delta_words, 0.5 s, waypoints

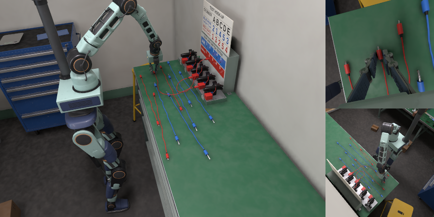R -112 888 1484, -11 94 32, 96 1 30, 20. Base. Camera 1772, -4 64 77, 100 6 0

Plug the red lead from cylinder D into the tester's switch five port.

R down 1 tipaway 0 close 19 B500500500
